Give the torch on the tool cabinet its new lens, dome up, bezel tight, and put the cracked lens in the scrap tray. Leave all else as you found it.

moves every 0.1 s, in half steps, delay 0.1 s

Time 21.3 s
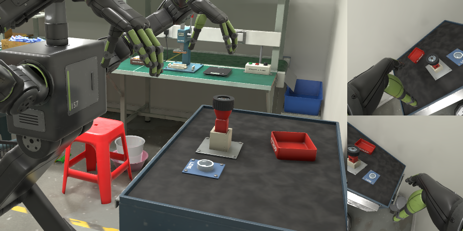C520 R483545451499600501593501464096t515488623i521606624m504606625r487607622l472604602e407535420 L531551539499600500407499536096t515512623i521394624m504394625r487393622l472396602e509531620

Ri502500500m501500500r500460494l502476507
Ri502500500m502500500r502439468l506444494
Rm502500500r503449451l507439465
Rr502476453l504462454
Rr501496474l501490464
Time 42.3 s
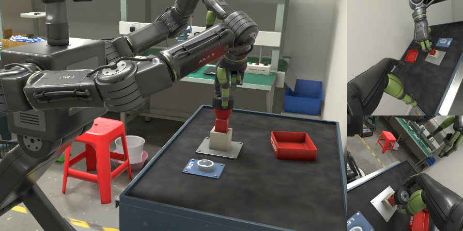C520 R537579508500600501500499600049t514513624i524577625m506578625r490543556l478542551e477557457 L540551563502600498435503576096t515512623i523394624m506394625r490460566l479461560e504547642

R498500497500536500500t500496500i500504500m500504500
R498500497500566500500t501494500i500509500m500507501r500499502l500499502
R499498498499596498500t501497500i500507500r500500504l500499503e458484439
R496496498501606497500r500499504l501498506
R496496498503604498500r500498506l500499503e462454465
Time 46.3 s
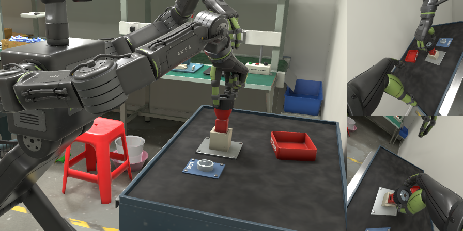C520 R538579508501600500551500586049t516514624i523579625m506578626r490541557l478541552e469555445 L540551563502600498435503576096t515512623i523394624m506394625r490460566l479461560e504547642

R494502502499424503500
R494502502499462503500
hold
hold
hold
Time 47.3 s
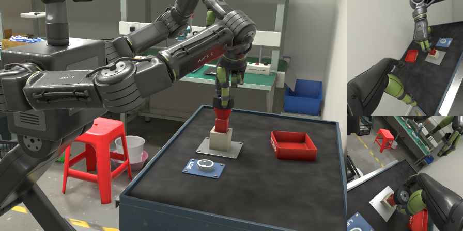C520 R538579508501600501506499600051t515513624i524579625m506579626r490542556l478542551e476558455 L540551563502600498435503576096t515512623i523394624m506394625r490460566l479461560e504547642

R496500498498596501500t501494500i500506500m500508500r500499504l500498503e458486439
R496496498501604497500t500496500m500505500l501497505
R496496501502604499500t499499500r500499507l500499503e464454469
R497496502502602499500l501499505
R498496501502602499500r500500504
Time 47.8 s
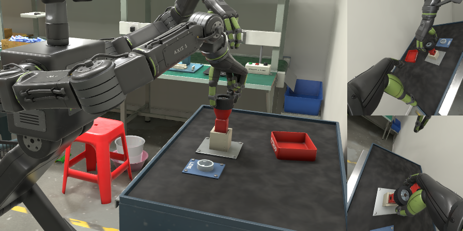C520 R537579508500600499576501565064t515507624i524586625m506586625r490540561l478540555e466552443 L540551563502600498435503576096t515512623i523394624m506394625r490460566l479461560e503547642

R499498498503604498500r500500502l501499504
R499498498502610499500r500500502l500500502e512442553
R499496498502612499500
R498494501501612497500
R497496499499612498500e533468598
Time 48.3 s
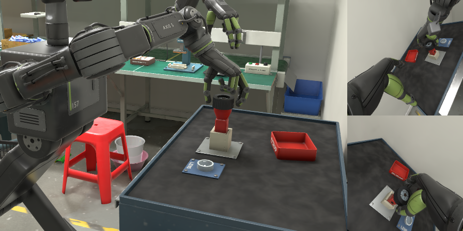C520 R538579508500600500597501475063t515508624i524586625m506586625r490540566l479539559e467538452 L540551563502600498435503576096t515512623i523394624m506394625r490460566l479461560e504547642

R497498499500612500500
R497498499502610499500e530488608
R497498499502604499500
R496494501500576500500
R496498501500534500500
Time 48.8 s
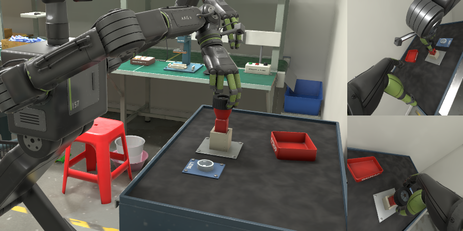C520 R538579508501600500530500405063t515508624i524586625m506586625r490540566l479539559e475533478 L540551563502600498435503576096t515512623i523394624m506394625r490460566l479461560e504547641

hold
R495500496
hold
Rt500501500i500498500m500499500
R498498501500498500500t500511500i500495500m500489500
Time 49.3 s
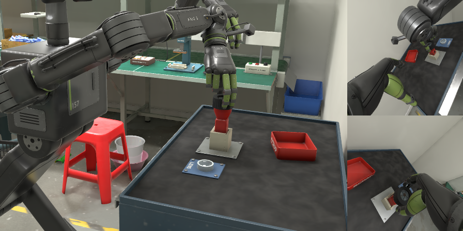C520 R538579507500600500515500401063t515508624i524586625m506586625r490540566l479539559e476535482 L540551563502600498435503576096t515512623i523394624m506394625r490460566l479461560e504546641

Ri500495500
R496498498500496500500t500504500i500495500m500495500
R496498498500494500500t500498500i500495500m500501499
R496498498500488500500i500495500
R497498499500478500500t500505499i500499500m500496499
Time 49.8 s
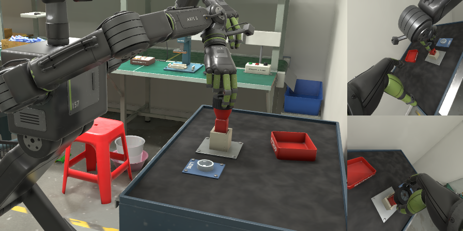C520 R538579508500600500518500402052t515513625i524579625m506580626r490540566l479539559e476535481 L540551563502600498435503576096t515512623i523394624m506394625r490460566l479461560e504547641

R497498499501452502500t501513499i499497500m500493499r500500497l500500498
R497498499501418502500t501519497i499494499m500490498l501500497e475486428
R496498498500396500500i499492499r500500497
R493498497500390500500t500518497i499491499m500489498r500500497l501501497
R496498498501388502500r500500497e466522404
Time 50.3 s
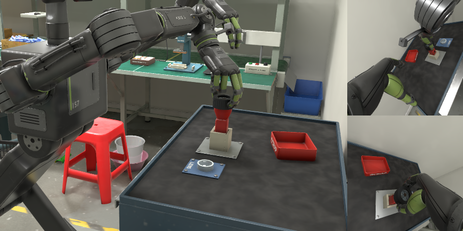C520 R538579508500600500568500426049t516515624i524579625m506579625r490540563l479539557e471533466 L540551563502600498435503576096t515512623i523394624m506394625r490460566l479461560e504547641

R496500498499388503500r500500497l500500498
R496500498498392501500i500492499m500490498r500500497l500500498
R496500498500394500500
R496500498501396502500r500501497l500501498
R496500498501398502500e508554480
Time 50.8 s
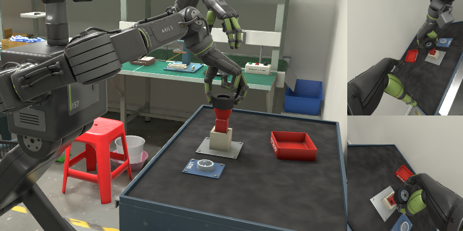C520 R538579508500600499598500519049t516515624i524578625m506579625r490540559l479540553e464543445 L540551563502600498435503576096t515512623i523394624m506394625r490460566l479461560e504547642

R497500499499398503500
R497500499499396503500t499517497r499501499l500501499
R497500499499394503500
R497500499499394503500
R496500501500406500500t499518497r500502499
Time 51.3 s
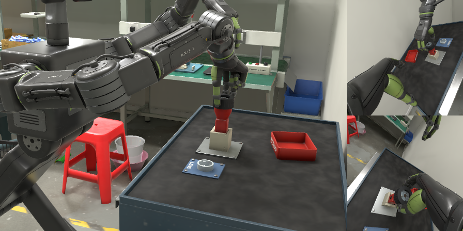C520 R537579508500600500543500590049t515515624i524578625m506579625r490542556l478542552e470556447 L540551563502600498435503576096t515512623i523394624m506394625r490460566l479461560e504547642

R496500501500444500500
R494500499498480501500
hold
hold
hold
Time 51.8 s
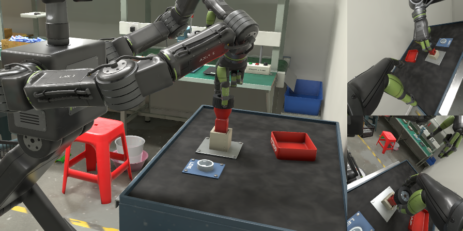C520 R537579508499600500500500600049t514514624i524578625m506579625r490543556l478542551e477557457 L540551563502600498435503576096t515512623i523394624m506394625r490460566l479461560e504547642

R500500500499502498500t501509499i500496500m500495499
R500500500499506498500t501500500i500500501m500499500
R499500498500518500500t500498500i500502500m500502500
R498500497500536500500t500496500i500504500m500504500
R498500497499568498500t500495500i500508499m500507500r500499502l500499501
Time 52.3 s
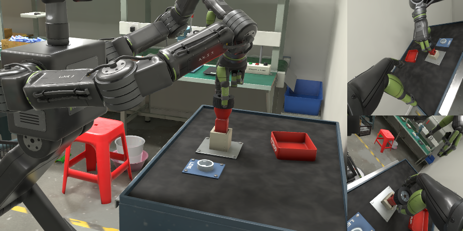C520 R537579508500600500506500600052t514512624i524578626m506579625r490543556l478542551e476557456 L540551563502600498435503576096t515512623i523394624m506394625r490460566l479461560e504547642

R498498497501596497500i500506500r500496503l500498504e454484432
R496496498501604497500t501498500m500503500r500499505l500499503
R494496499502602499500r500499503l501499505
R497496502503602498500r500501505l501499504
R498496501503602498500i499500500l501499504
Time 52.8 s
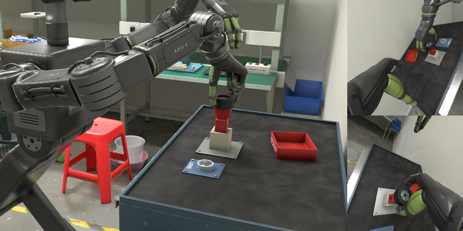C520 R537579508500600499576501566063t515508624i524586625m506586625r490541560l478540555e466552443 L540551563502600498435503576096t515512623i523394624m506394625r490460566l479461560e504547642

R499496498502604499500l500500502e498438533
R499498498502610499500r500500502l500500501
R497496499502612499500l500500501
R497496499501612497500e528456587
R499496498501612497500r500499501
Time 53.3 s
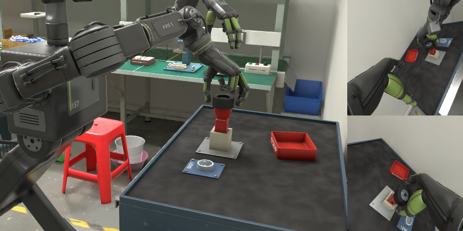C520 R538579508500600500597500474063t515507624i523586625m506586625r490541565l478539559e467537452 L540551563502600498435503576096t515512623i523394624m506394625r490460566l479461560e504547642

R497496499502612499500
R497496499501608502500e535498604
R497498499501602502500
R496498501500574500500
R493500500500534500500
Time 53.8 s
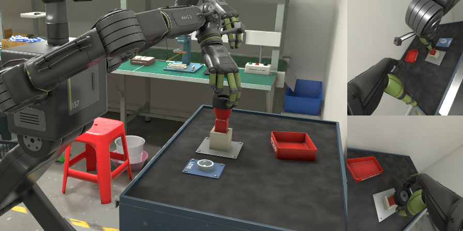C520 R538579508500600500530500405063t515507624i523586625m506586625r490540566l478539560e475534478 L540551563502600498435503576096t515512623i523394624m506394625r490460566l479461560e504546641

hold
hold
Rt500502500i500499500m500499500
Rt500506500i500490500m500490500
R498498501500498500500
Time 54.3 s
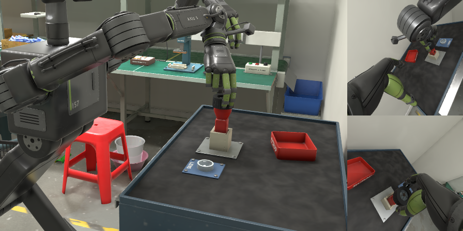C520 R538579507500600500515500401063t515508624i523586625m506586625r490540566l478539560e476535482 L540551563502600498435503576096t515512623i523394624m506394625r490460566l479461560e504546641

R497498499500496500500t500505500i500495500m500495500
R496498498500492500500t500501500
R496498498500484500500t500508500i500497500m500498500r500500499l501500499
R497498499500470500500t501514499i500493499m500494499r500500497l501500497
R497500499500438500500t501518498i499491499m500492498
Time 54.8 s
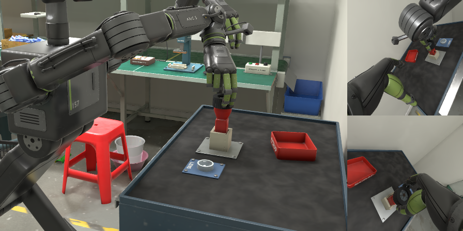C520 R538579508500600500522500402052t515512624i524579626m506579625r490540566l479539560e476535480 L540551563502600498435503576096t515512623i523394624m506394625r490460566l479461560e504547641

R499500498500406500500r500500497l501500497e471488415
R496500498501390502500t500518498i499489499m500490498r500500497l501500497
R496500498501388502500
R497500499500388500500r500500497l500500498e469530408
R497502499498390501500t500518497r500500497l500500498
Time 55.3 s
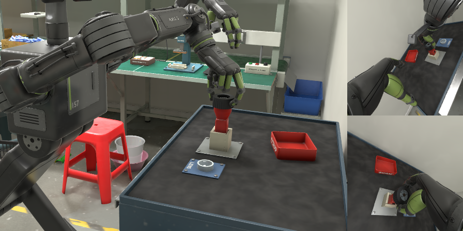C520 R538579508500600500586500449049t515514625i524578626m506578625r490540561l480539555e469535458 L540551563502600498435503576096t515512623i523394624m506394625r490460566l479461560e504546641

R496502501499390503500
R496502501499394503500
R497502499501396502500t501518497r499501498l500501499
R497502499501396502500
R497502499499396503500
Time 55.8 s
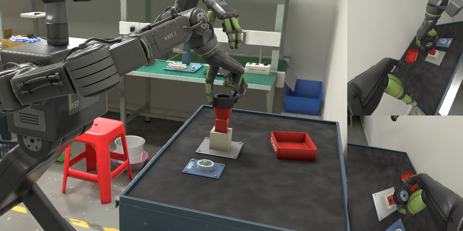C520 R538578508500600499589500545049t515514625i524578626m506578625r490540558l479539553e465548443 L540551563502600498435503576096t515512623i523394624m506394625r490460566l479461560e504547642

R496502501499394503500r500502499l500501499
R496502501499396503500
R496502501499398503500
R494502502499422503500
R494502502499462503500
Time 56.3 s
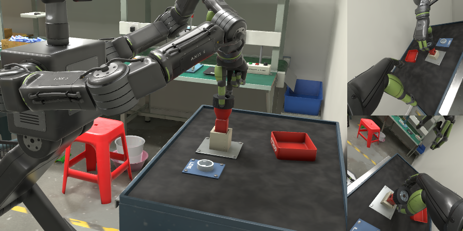C520 R538578508501600500516500599049t515514624i524578626m506577625r490542556l478541551e475557453 L540551563502600498435503576096t515512623i523394624m506394625r490460566l479461560e504547642

hold
hold
Rt501518497i499492498m500493498r500501499l500501500
R494502499499502503500t501509499i499496499m500496499
R496502501498506501500t500499500i500501500m500501500r500499500l500499500
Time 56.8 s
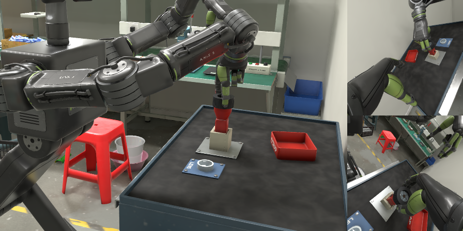C520 R538578508501600500500500600049t515513624i524577626m506577625r490542556l478541551e477557458 L540551563502600498435503576096t515512623i523394624m506394625r490460566l479461560e504547642

R496502501498520501500t500498500i500502500m500502500r500499500l500499500
R496502498499536503500t500496500i500504500m500504500
R498500497500568500500t501494500i500509500m500509500r500499502l501500501e467496445
R498498497502596499500i500507500m500507500r500499506l501499503
R494496499502604499500t500499500r500499505
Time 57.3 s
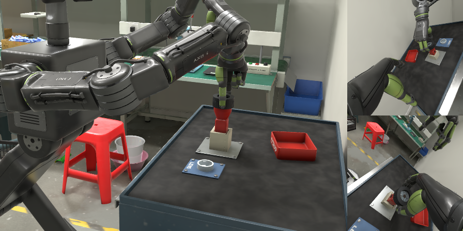C520 R538579508500600499528501596059t515508624i524582625m506582625r490542556l478541551e473557450 L540551563502600498435503576096t515512623i523394624m506394625r490460566l479461560e504547642

R496498501502602499500l500499506e464456469
R498496501501602497500t500502500r500500502l500499504
R497496499502602499500r500500502l500499504
R497496499502604499500r500500502l501500502
R499498498502608499500r500500502
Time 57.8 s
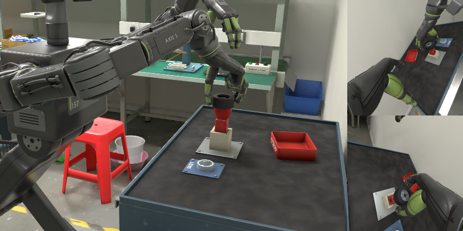C520 R537579508500600499594500533064t515507624i524586625m506586625r490540562l478539558e465546443 L540551563502600498435503576096t515512623i523394624m506394625r490460566l479461560e503547642

R499496498502612499500r500500502e520446571
R497496499501612497500r500500502l500500501
R497496499501612497500
R497498499502612499500e535480604
R497498499500610500500e529486611
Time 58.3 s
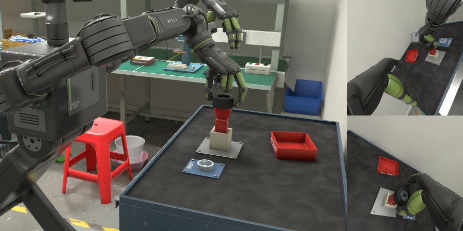C520 R538579508501600500579500438064t515507624i524586625m506586625r490540565l479539560e470534462 L540551564502600498435503576096t515512623i523394624m506394625r490460566l479461560e504547641

R496496501500604500500
R496496501500574500500
R494498499500534500500
hold
hold
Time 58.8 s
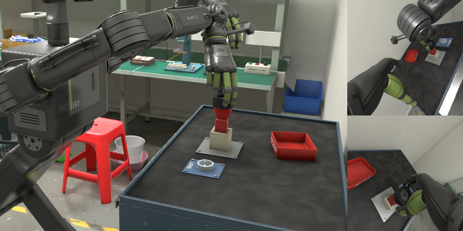C520 R538579508500600500516500401064t515507624i524586625m506586625r490540565l479539560e476534482 L540551564502600498435503576096t515512623i523394624m506394625r490460566l479461560e504547641

Rt500501500i500499500m500499500
Rt500506500i500493500m500493500
R498498501500498500500i500497500m500498500l500500499
R497498499500496500500i500496500m500496500l501500500
R496498498500492500500t500504500i500495500m500495500
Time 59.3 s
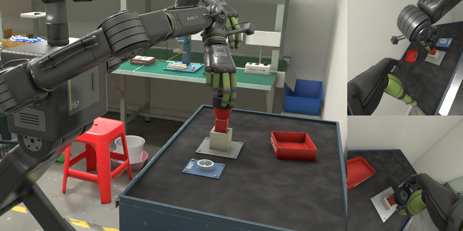C520 R538579508500600500516500401055t515512624i524582625m506582625r490540565l479539560e476535482 L540551563502600498435503576096t515512623i523394624m506394625r490460566l479461560e504547641

R498498497502484499500t500504500m500495500
R496498498500470500500t500499500i500499500m500501500
R496498498500438500500t500507500i500498500m500498500l500500499e481484447
R497498499501406502500t500514499i499495500m500495499r500500497l500500498
R496498498501392502500t500519497i499492499m500491498l500500497
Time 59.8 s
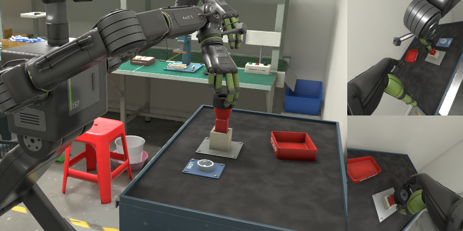C520 R538579508500600500542500409052t516513624i524580625m506580625r490540566l479539560e474533475 L540551563502600498435503576096t515512623i523394624m506394625r490460566l479461560e504547641

R496500498500390500500t500517497i499492499e468516403
R496500498500388500500t500518497i499490499m500490498r500500497l501500497
R497500499498388501500
R497500499499390503500r500500497l500500498e484552434
R497500499501392502500r499500497l500500498
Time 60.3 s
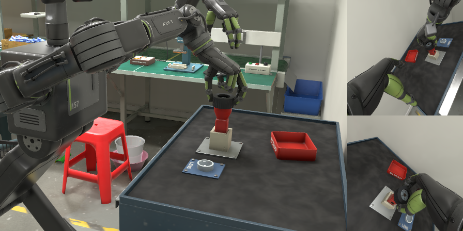C520 R538578508500600499599500488049t516515624i524579625m506579625r491540561l480539555e466538450 L540551563502600498435503576096t515512623i523394624m506394625r490460566l479461560e504547641

R497500499501394502500
R497502499501398502500t500518497r500501497l500501498
R497500499499396503500
R497502499498396501500
R497502499499394503500r499501499l500501499
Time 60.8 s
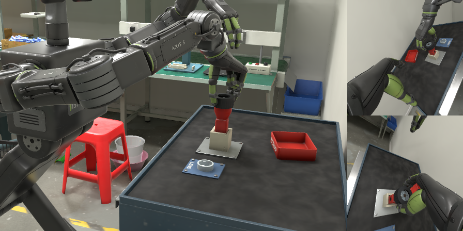C520 R537578508500600500567500574049t516515624i523579626m506579625r490541557l479540552e467553444 L540551563502600498435503576096t515512623i523394624m506394625r490460566l479461560e504547642

R497500499499398503500
R496500501500424500500
R496500501500462500500r500502499l500501499
hold
hold
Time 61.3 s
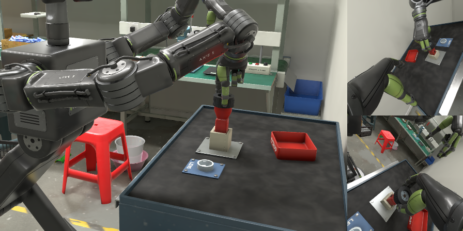C520 R538578508500600501500499600049t515514624i523578626m506579625r490542556l478541551e477557457 L540551564502600498435503576096t515512623i523394624m506394625r490460566l479461560e504547642

hold
R497500499498502501500t500514498i500494499m500494499
R497500499498506501500t500505500i500498500m500498500
R497502499500518500500t500499500i500501500m500501500
R496502498499536498500t500497500i500503500m500503500
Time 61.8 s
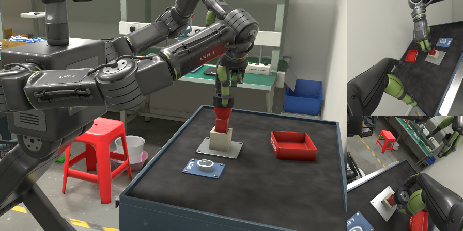C520 R537578508500600500502500600050t515514624i524578625m506579625r490543556l478542551e477557458 L540551563502600498435503576096t515512623i523394624m506394625r490460566l479461560e504547642

R498500497499568498500t501496500i500506500m500505500e466496443
R498498497501596497500t501494500i500507500m500507500r500498504l500498504
R496496498503606498500t501496500m500504500l500499503
R496496501503602498500t500498500i500502500r500498507l501498506e463456467
R497496499502602499500r500500504l501500503
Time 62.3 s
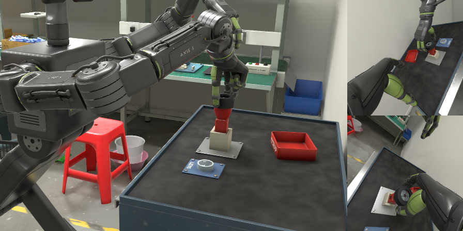C520 R538579508500600499562501578063t515507624i524586626m506586625r490542559l478540553e468554444 L540551563502600498435503576096t515512623i523394624m506394625r490460566l479461560e504547642

R497496499502602499500t500501500r500500504l500500503
R499496498502606499500r500500502l500500502
R500496500502608499500r500500502
R500496500501612497500r500500502e521446573
R497496499501614497500l501500501
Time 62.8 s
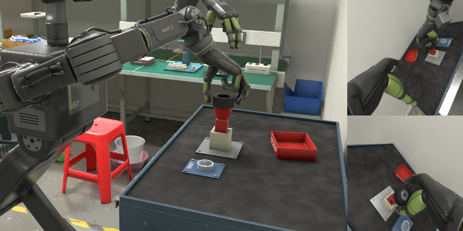C520 R538579508499600500600501495063t515508624i524586626m506586625r490541564l478540558e466540448 L540551563502600498435503576096t515512623i523394624m506394625r490460566l479461560e504547642

R497494499501612497500r500499501
R497496499502612499500e534484603
R496498498500610500500l500499501
R494498499500602500500
R496498501500574500500
